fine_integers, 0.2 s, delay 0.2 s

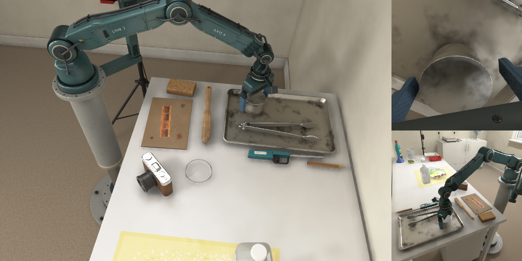R 357 505 38, -1 0 -100, 0 -100 0, 110. Camera 879 -166 883, -50 38 -78, 60 80 0
35664,50470,3824,31410,-19,-138,10979

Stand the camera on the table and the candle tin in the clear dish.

35659,50462,3839,31377,-24,-76,6979
